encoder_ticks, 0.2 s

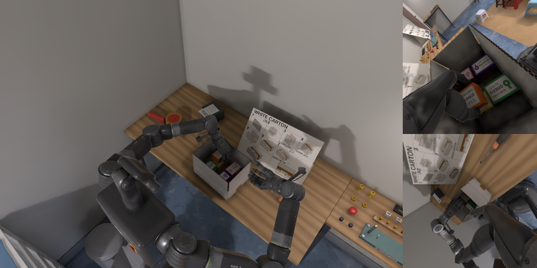R joints 63 55 -38 92 118 -81 120, 488 -185 1177, 2 100 7, 18 6 -98, 96, tips 15 -12 123, 21 104 125, 4 106 125, -13 107 122, -28 105 102. L joints 72 21 -67 63 90 -79 -54, 548 77 931, 0 14 -99, 2 99 14, 50, tips 15 -12 125, 21 -77 125, 4 -77 125, -13 -76 121, -28 -74 109. Torso joints 329. Base. Camera -134 -522 2273, 42 45 -78, 70 -71 -3
2761,2672,1619,3097,3394,1130,3411,96,15,-12,123,21,104,125,4,106,125,-13,107,122,-28,105,102,2868,2286,1290,2770,3076,1151,1429,50,15,-12,125,21,-77,125,4,-77,125,-13,-76,121,-28,-74,109,329,0,0,2048

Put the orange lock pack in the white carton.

2762,2673,1619,3097,3394,1130,3412,96,15,-12,123,21,106,125,4,106,125,-13,106,122,-28,105,102,2844,2277,1274,2728,3074,1186,1385,35,15,-31,122,21,-67,124,4,-71,124,-12,-75,121,-27,-74,109,329,0,0,2048
